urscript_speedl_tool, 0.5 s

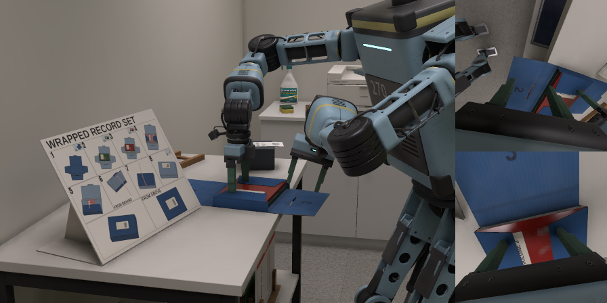R 25 524 1716, 0 100 0, 35 0 94, 101. L 193 483 1577, -24 95 19, -94 -27 19, 65. Base. Camera 564, 0 24 97, 100 1 0

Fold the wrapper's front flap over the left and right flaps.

speedl(in_tool([0.000, 0.000, 0.000, 0.00, 0.00, 0.00]), a=5) # right
rq_move(21) # right
speedl(in_tool([-0.012, -0.064, 0.064, -0.06, 0.16, 0.29]), a=5) # left
rq_move(104) # left
set_base([0.000, 0.000, 0.000])
